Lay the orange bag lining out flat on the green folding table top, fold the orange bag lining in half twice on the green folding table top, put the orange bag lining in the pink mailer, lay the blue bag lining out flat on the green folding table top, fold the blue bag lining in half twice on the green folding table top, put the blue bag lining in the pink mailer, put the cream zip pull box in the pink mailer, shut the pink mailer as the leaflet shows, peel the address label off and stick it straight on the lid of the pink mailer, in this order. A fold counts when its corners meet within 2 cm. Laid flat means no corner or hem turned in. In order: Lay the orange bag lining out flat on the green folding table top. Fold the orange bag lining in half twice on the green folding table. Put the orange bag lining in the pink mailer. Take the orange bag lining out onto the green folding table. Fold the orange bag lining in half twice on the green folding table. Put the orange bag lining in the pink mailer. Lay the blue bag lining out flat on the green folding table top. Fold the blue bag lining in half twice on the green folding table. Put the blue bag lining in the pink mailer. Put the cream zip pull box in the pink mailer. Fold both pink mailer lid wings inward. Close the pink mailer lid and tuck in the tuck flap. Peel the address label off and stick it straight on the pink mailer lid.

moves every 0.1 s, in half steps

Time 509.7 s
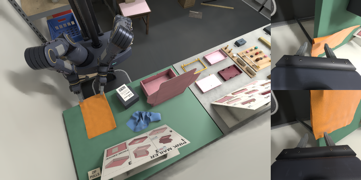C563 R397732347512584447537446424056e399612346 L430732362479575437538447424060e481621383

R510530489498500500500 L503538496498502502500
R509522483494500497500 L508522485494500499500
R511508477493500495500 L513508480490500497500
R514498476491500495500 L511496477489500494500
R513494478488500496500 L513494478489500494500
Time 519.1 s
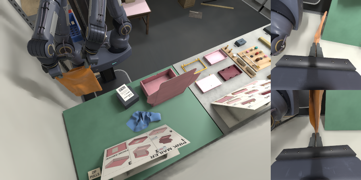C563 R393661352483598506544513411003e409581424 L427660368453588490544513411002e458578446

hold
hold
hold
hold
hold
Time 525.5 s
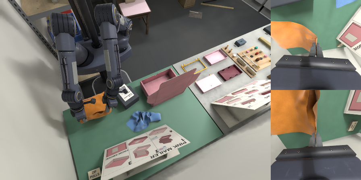C563 R419708304500596471543474413003e422596376 L451707318468585459543475414002e466601398

R475482561487500494500 L475484561487500494500e522462540
R470486566487500494500 L469488568487500492500e531466539
R469494568487500494500 L469496568487500492500
R469502568487500494500 L471506569489500492500
R471512569485500494500 L473516569487500494500e617520489
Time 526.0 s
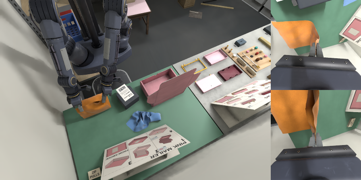C563 R411706320505591460541461417003e406585384 L443706334473582449541462417002e478594406

R472520567485500492500 L473522569485502494500e611540474
R472526563485500494500 L473522559483502493500e574546467
R471530556485500494500 L471530556485500494500
R476536551487500494500 L474536551487500494500
R481540544487500492500 L477542545487500494500
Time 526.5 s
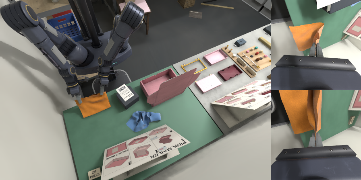C563 R404713335510585448538449423003e386587373 L437713350478576439538449423002e494605397

R484542540487500492500 L482544540487500494500
R487540532489500492500e512570407 L485544534489500494500
R490538525491500495500e517574414 L488540526491500495500
R491536519492500497500e520578424 L491536521492500497500
R493536517492500497500e523582431 L493536517492500497500
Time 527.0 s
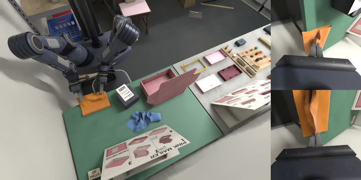C563 R401724342515579441535440428003e389604351 L433724357481571432536441428002e488619385

R496532516492500497500e519580440 L494534513494500497500
R497520510e511552465 L497520510496500497500
Re504520486 L499506506
hold
hold
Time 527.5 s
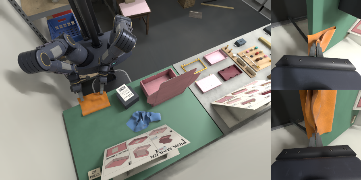C563 R400729344516577439534437430003e392615343 L432728359482569430535438429002e485625381

R499506504 L500504502
R499510504502500500500 L499508504502500500500
R499512506 L499510504
R499510504502500502514 L499508504502500502514
R499506504502500502512 L500504502502500502512
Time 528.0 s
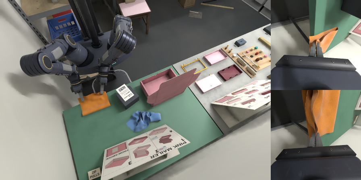C563 R400731345516578440535438429003e393618341 L431730359481570431535439429002e485627380

R500500500504500503500 L502500500
R500496498 L502496500502500500500
R502494498502500500500 L502494500504500503500
R502494500502500500500 L502494500504500503500
R502496502504500503512 L502496500504500503512
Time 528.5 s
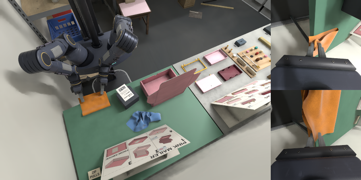C563 R400731344515580442535441428015e392614343 L432730359480572433536442427014e487625381

R496498514509500505500 L494498511510500503500
R488500525515500508540 L488500525515500506540
R486500528517500509540 L487500530517500507540
R490500525515498506540 L490502525516498504540
R496498516510498501531 L494500513508496499533
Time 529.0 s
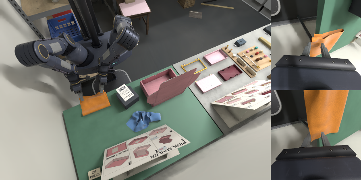C563 R398731349510587451539451422043e392608348 L430730363477578442539452421041e488622383

R497498506502498498500 L497498504503496494500
R500496500499498496500 L500498500501496492500
R502496498499498496500 L502498498501496490500
R502496500499500496500
hold
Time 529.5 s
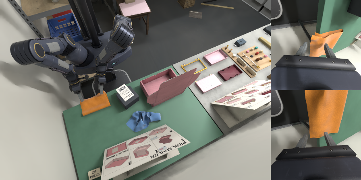C563 R398730349513587452538451422060e388607348 L429730363484580443538452421060e482619384

hold
hold
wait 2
R499506504500500502508 L499504504500498500508
R499512506502500502500 L497512504
R501516504 L498516502502500500500
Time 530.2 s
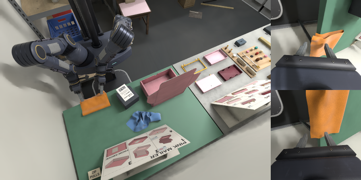C563 R398732349513587452539451422060e390609347 L429731364485581443539452422068e482621383

R504516501500500500500 L500518498500500500500
R507520491494500497500 L505520491494500497500
R511522481491500495500 L511524483490500497500
R514514476489500494500 L513514478489500494500
R516500472487500494500 L514500474487500494500
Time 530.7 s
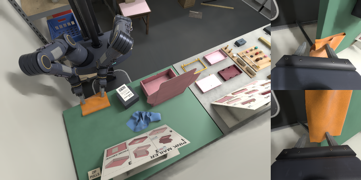C563 R400737346515584448537447424068e392618341 L431736360487578439538447424068e481627380

R516492474485500494500 L512490475485502494500
R511488477487500494500e491508495 L511488479487500494500
R508482487491500495500 L508484487491500495500
R503478494494500497500 L505480497
R502476500 L504476501498500500500
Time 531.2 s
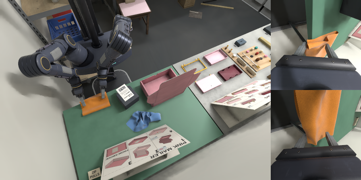C563 R402733341519578441534438429068e390618341 L433733355490573432535439429068e480625380

R502478498498500500500 L502476498
R505478497 L503476496
R505482497 L503478496
R502486498
L502494500
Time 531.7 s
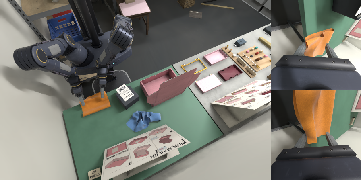C563 R403729340519578440534437430068e389611345 L434728354490573432535439429068e481620383

L500498502
hold
R502500502 L499500504
R499504506 L499504508
R497508510 L497508510
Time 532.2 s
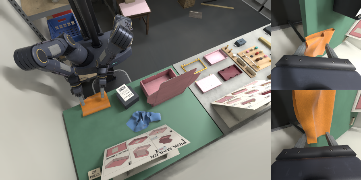C563 R403729340519578440534437430068e389612345 L433729355490573432535439429068e481621383

R497508510 L497508508
L497502504498500500500
hold
R500498502500500500479 L499498504500500500478
hold
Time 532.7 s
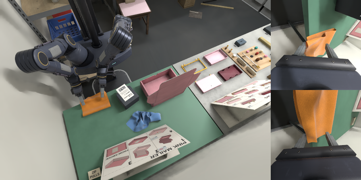C563 R402730341519578440534438430068e390614343 L433729355490572432535438429068e480622382

hold
hold
hold
hold
L502500502
R499504506 L499504506
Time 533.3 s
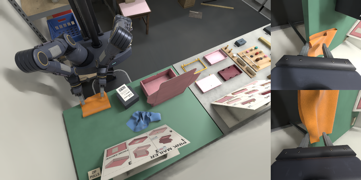C563 R402730341519578440534438430047e390614343 L433729355490573432535439429046e480622382

R497510510 L497510510
R497508510 L495508509
hold
hold
R502498502500500500478 L502498502500500500479
hold
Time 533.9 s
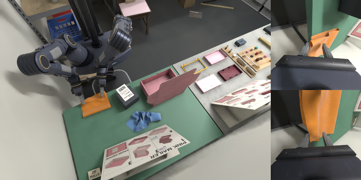C563 R402732342519578440534438430047e390617342 L432731357490573432535439429046e479624381

hold
hold
hold
hold
R500500502 L500500502
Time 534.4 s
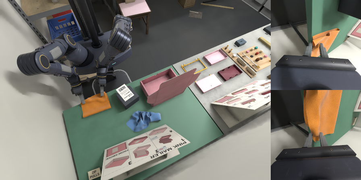C563 R402732342519578440534438430025e390616342 L432731357490573432535439429025e479624381

R497504506 L497504506
R494510511 L495508509
L497508510
hold
R502498502
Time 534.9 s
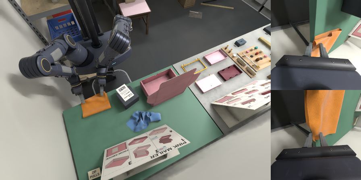C563 R401733343519578440534438430025e390620340 L431732358490573432535439429025e478625380

R502498502498500500490 L502498502498500500490
R502498502500500500490 L500498502500500500490
R502500502500500500490 L500498502500500500490
hold
R500498502 L502500502500500500492
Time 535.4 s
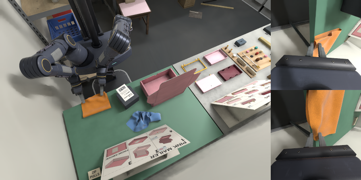C563 R401733343519578440534437430015e391620340 L431732358490572432535438429015e478625380

R500498502500500500493 L502500502500500500492
R500498502500500500493 L502498502500500500493
R502498502500500500493
L500498502500500500493
R502498500 L500500502
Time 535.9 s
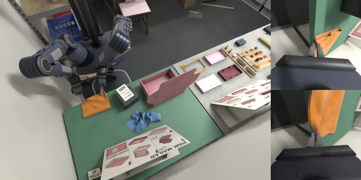C563 R401733343519578440534438430007e390620340 L432732358490573432535438429006e478625380

hold
hold
hold
hold
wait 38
R501480496502500502500 L502480500504500503500
